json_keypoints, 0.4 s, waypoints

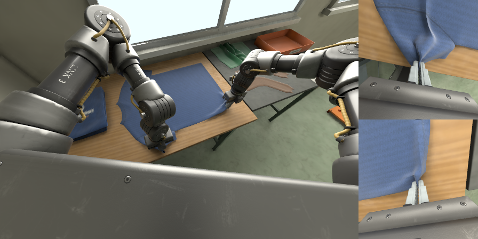R 576 -246 35, 1 0 -100, 47 -88 0, 5. L 286 108 53, 0 0 -100, 47 -88 0, 4. Base. Head 6 60. Camera 116 6 620, 49 5 -87, 10 -99 0
{"right": {"points": [575.5, -245.3, 154.5, 570.5, -234.6, 34.5, 582.0, -256.5, 34.6]}, "left": {"points": [285.2, 107.1, 173.1, 291.2, 96.9, 53.0, 279.9, 118.4, 53.1]}, "base": [0.0, 0.0, 0.000], "head": [0.100, 1.051]}

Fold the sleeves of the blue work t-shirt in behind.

{"right": {"points": [590.7, -238.5, 181.6, 585.1, -227.1, 61.6, 597.3, -250.3, 61.7]}, "left": {"points": [316.4, 123.0, 227.4, 322.7, 112.0, 107.4, 310.6, 135.0, 107.5]}, "head": [0.098, 1.051]}
